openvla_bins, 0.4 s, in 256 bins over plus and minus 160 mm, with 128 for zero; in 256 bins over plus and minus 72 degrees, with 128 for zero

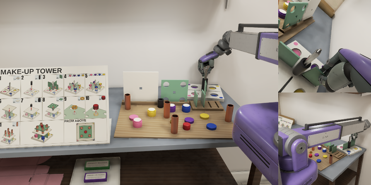R 368 -104 1350, 0 90 43, -99 -6 14, 0, tips 15 39 122, 24 55 121, 7 54 123, -8 28 65, -17 31 57. Base. Camera 538, -1 -92 -39

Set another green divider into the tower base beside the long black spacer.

128 131 131 129 128 128 0 127 128 128 128 129 129 128 128 128 128 128 127 128 128 127 128 128 128
